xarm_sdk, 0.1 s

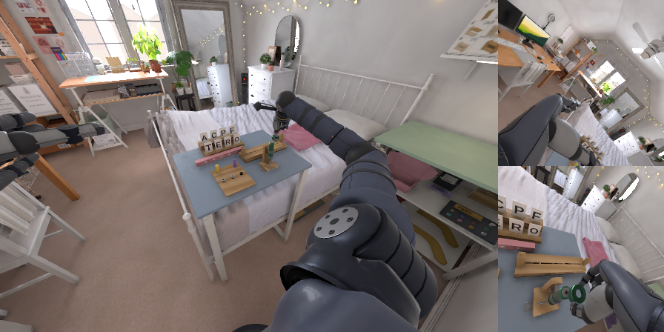R 503 -657 193, 0 0 -100, 60 -80 0, 18, tips 15 24 124, 15 68 125, 6 45 63, -10 43 56, -22 42 51. L 421 -32 490, 48 -87 -11, -88 -48 3, 96, tips 15 12 123, 21 -106 124, 4 -106 125, -13 -107 122, -28 -104 102. Camera 109 -62 585, 54 -56 -63, -72 -69 0
right.set_servo_cartesian([503.2, -656.9, 192.6, -180.0, 0.0, 36.6])
right.set_gripper_position(160)
right.move_thumb(15.1, 23.6, 124.2)
right.move_index(14.9, 68.3, 125.0)
right.move_middle(6.1, 44.9, 63.1)
right.move_ring(-10.5, 42.9, 55.6)
right.move_little(-22.2, 42.0, 50.8)
left.set_servo_cartesian([420.6, -32.4, 490.2, 163.8, -83.5, -45.1])
left.set_gripper_position(850)
left.move_thumb(15.0, 12.0, 123.1)
left.move_index(21.1, -105.6, 124.2)
left.move_middle(4.0, -106.2, 125.3)
left.move_ring(-12.6, -106.9, 121.5)
left.move_little(-28.2, -104.4, 102.2)

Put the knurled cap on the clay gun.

right.set_servo_cartesian([514.2, -649.1, 182.0, -180.0, 0.1, 36.6])
right.set_gripper_position(23)
right.move_thumb(16.0, 37.3, 121.3)
right.move_index(17.1, 56.9, 122.1)
right.move_middle(6.1, 44.9, 63.0)
right.move_ring(-10.7, 43.2, 55.6)
right.move_little(-21.8, 42.0, 50.7)
left.set_servo_cartesian([421.4, -32.2, 489.8, 163.3, -83.4, -44.6])
